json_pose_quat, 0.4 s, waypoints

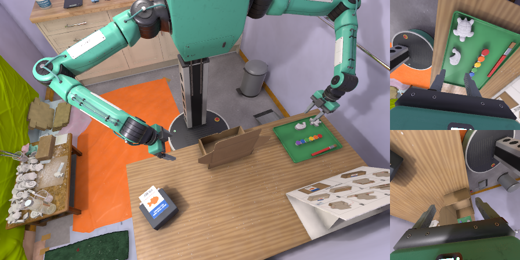R 476 -269 184, 0 49 -87, -99 14 8, 100. L 491 449 113, 2 -26 -97, 99 11 0, 47. Base. Camera 874 -264 896, -52 14 -84, 30 95 -3
{"right": {"position": [0.476, -0.269, 0.184], "rotation": [0.166, -0.626, 0.737, 0.194], "gripper": 0.100}, "left": {"position": [0.491, 0.449, 0.113], "rotation": [0.095, 0.662, 0.738, -0.088], "gripper": 0.047}, "base": [0.000, 0.000, 0.000]}

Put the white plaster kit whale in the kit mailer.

{"right": {"position": [0.476, -0.268, 0.184], "rotation": [0.165, -0.626, 0.737, 0.194]}, "left": {"position": [0.488, 0.465, 0.083], "rotation": [0.099, 0.692, 0.709, -0.092]}}
